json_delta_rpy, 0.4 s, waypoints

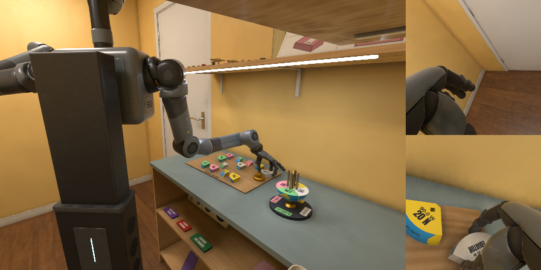R 349 -639 30, 2 7 -100, 13 -99 -6, 75, tips 17 28 124, 27 87 125, 6 153 101, -16 88 122. L 416 444 463, 0 -1 -100, -100 -1 0, 96, tips 17 13 122, 29 -106 123, 6 -107 125, -18 -107 121. Base. Camera -666 -384 495, 97 7 -25, 6 -100 -1

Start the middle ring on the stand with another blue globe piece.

{"right": {"position": {"x": 0.0, "y": 0.2, "z": 8.5}, "rotation": {"roll": 0.1, "pitch": 0.0, "yaw": 0.0}, "grip": 0.63, "thumb": {"thumb_x": 1.5, "thumb_y": 7.3, "thumb_z": -1.8}, "index": {"index_x": -0.9, "index_y": -7.9, "index_z": -0.4}, "middle": {"middle_x": 0.0, "middle_y": 0.1, "middle_z": -0.1}, "ring": {"ring_x": 0.1, "ring_y": 0.0, "ring_z": 0.1}}, "left": {"position": {"x": 0.0, "y": -0.2, "z": 0.0}}, "base": {"forward": -0.1, "left": 0.0, "turn_left": 0.0}}
